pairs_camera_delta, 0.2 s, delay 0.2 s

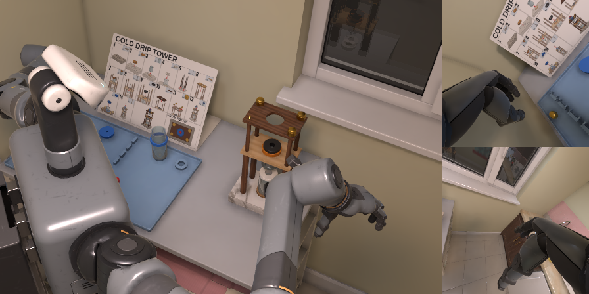R 252 154 1220, -3 69 72, 92 -27 30, 96, tips 17 -13 122, 29 106 123, 6 107 125, -18 107 121. L -562 -228 2060, -31 53 79, -54 59 -60, 29, tips 17 -24 124, 26 -70 124, 6 -70 125, -13 -40 67. Base. Camera 2315, 3 -69 -72

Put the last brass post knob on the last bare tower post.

R: position x=+0 y=+0 z=+0 | L: position x=-15 y=+2 z=+13 rotation rx=+1.0 ry=-1.4 rz=-1.0 grip=-1 thumb thumb_x=+0 thumb_y=+0 thumb_z=+0 index index_x=-1 index_y=+1 index_z=+0 middle middle_x=+0 middle_y=+0 middle_z=+0 ring ring_x=+0 ring_y=+0 ring_z=+0
